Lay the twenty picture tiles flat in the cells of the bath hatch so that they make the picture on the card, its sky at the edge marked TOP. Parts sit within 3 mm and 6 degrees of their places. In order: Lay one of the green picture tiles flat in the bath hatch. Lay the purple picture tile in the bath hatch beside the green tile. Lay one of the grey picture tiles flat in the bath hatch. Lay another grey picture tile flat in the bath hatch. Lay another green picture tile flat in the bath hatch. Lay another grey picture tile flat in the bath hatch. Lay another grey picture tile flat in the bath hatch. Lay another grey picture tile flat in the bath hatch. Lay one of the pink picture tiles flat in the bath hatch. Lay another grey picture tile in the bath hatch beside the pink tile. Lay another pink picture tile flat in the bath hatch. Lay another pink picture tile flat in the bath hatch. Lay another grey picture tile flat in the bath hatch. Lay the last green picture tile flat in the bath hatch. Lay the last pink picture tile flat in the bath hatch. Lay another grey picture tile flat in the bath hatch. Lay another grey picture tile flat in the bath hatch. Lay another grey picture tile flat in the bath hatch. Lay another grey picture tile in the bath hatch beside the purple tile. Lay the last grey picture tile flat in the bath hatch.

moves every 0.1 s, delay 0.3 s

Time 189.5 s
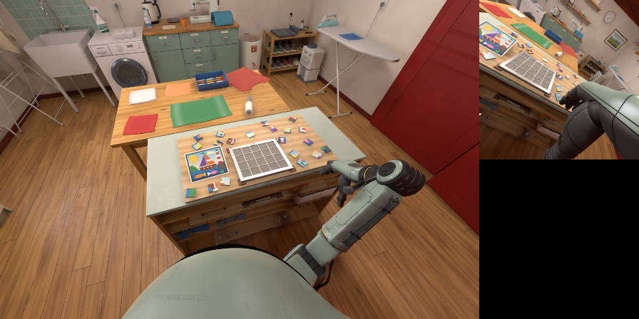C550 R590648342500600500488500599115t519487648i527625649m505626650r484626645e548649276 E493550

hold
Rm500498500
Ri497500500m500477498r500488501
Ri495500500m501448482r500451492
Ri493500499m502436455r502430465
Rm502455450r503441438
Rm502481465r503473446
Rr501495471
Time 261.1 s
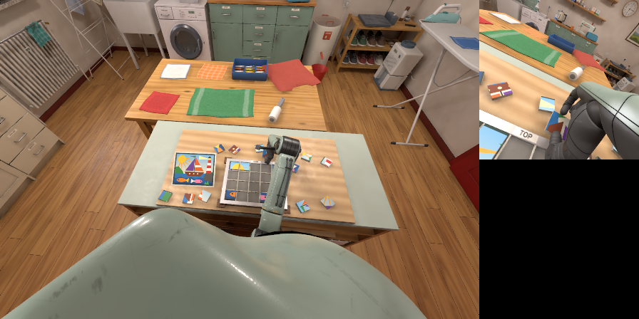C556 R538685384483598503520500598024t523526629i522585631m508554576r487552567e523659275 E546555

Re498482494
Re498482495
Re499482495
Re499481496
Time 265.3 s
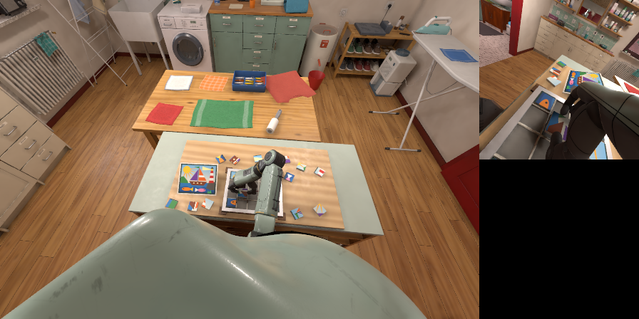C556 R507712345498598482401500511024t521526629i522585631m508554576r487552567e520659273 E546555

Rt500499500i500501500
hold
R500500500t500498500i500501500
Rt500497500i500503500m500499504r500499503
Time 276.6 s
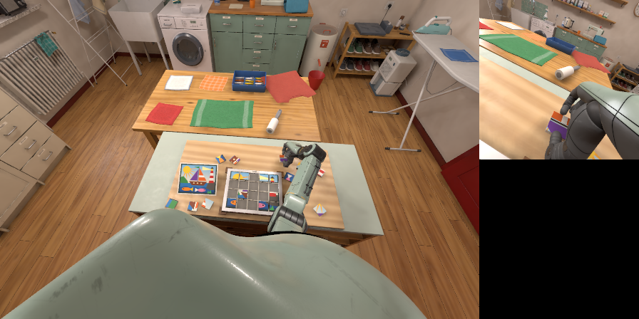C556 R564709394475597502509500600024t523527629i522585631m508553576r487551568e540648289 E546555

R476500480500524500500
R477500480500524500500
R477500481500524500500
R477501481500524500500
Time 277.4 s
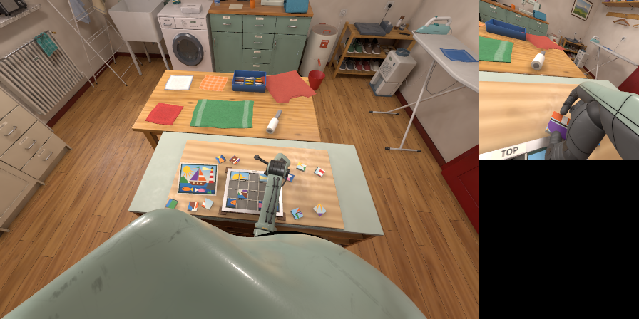C556 R545708378482597519571500570024t523527629i522585631m508553576r487551568e518663261 E546555

R474501478499526500500
R473502476499528500500
R472502476499529500500
R474505478499526501500
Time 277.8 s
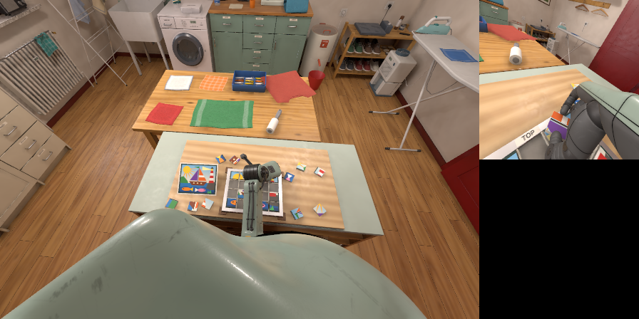C556 R535708369490597524592500539024t523527629i522585631m508553576r487551568e513664255 E546555

R479507482499521501500
R487507489498513500500
R494506495498505501500
R498504499498501501500
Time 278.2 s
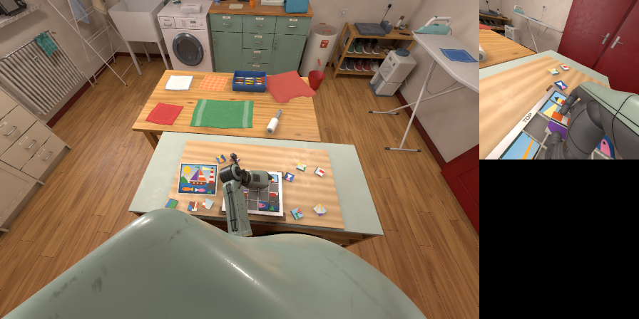C556 R525709359501596527600500499024t523527629i522585631m508553576r487551568e510664255 E546555

hold
hold
R500501500
R500504500
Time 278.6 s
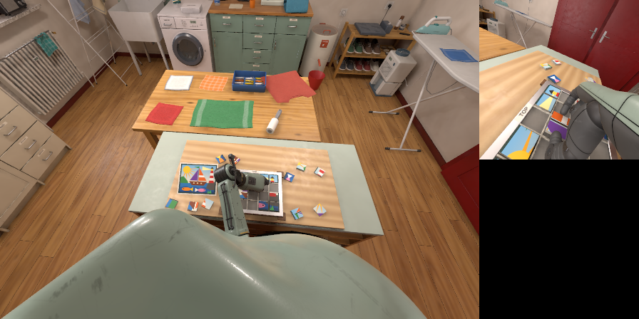C556 R522711357503597526600500490024t523527629i522585631m508553576r487551568e508664257 E546555

R500508499
R500508499501500501500
R500507500t500508498i501492498r500501500
R500505500500500500500t500503499i500497499
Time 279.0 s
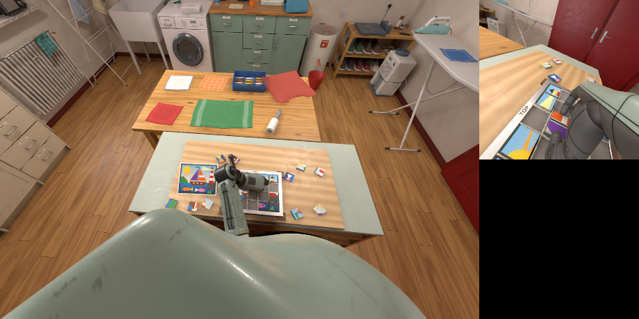C556 R522712357503597525600500491024t523527629i522585631m508553576r487551568e508664258 E546555

R500503500t500499500i500501500r500499500
Rr500499500
Rt500498500i500502500
Ri500502500m500500501r500500501
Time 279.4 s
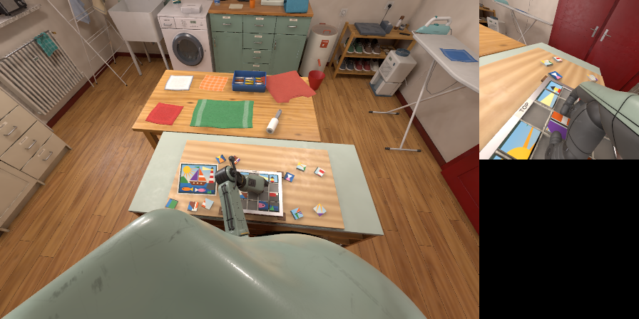C556 R522715357502597526600500491024t523527629i522585631m508553576r487552568e508664257 E546555

Rt500498500i500503500m500499506r500499506
R500499500m500498509r500499506
R500497500m500499509r500499507
R501495501m500500507r500499506
R508492503500502500500m500501504r500499505
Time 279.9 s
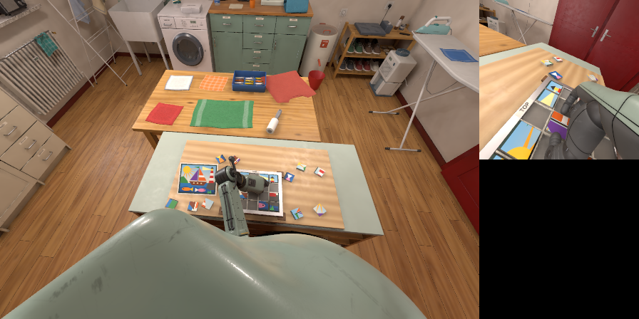C556 R522715357502597526600500491027t522524629i522589631m508552580r487550572e508664257 E546555

R518490506501504500500t499500500
R533491512501506500500
R545493516501508499500m500500501
R552495517501509499500
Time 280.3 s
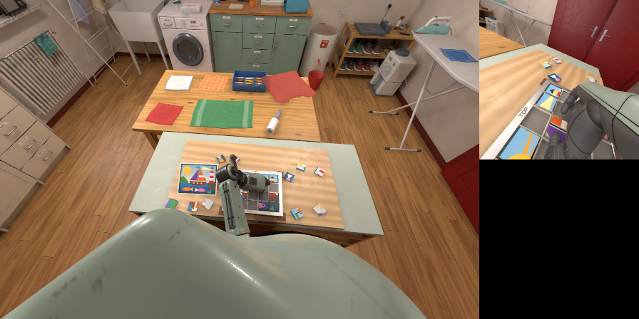C556 R525713358502597526599500489028t523524629i522589631m508552589r487548579e509664258 E546555

R554498517501510499500
R554499515502511499500
R554499514502510499500
R554500513501510499500
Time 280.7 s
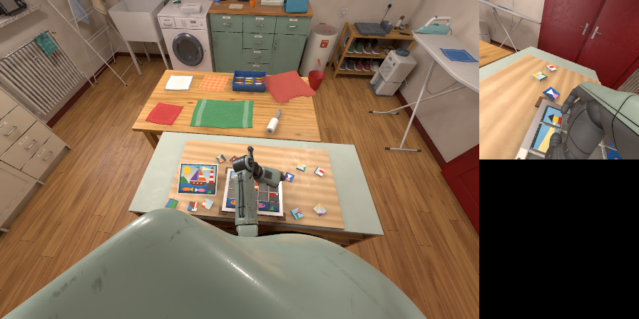C556 R545710365506596527597501477028t522524629i522589631m508552590r487548579e511662265 E546555

R553500512501511499500
R553500511502511498500
R553500511502510498500
R552500510501510498500
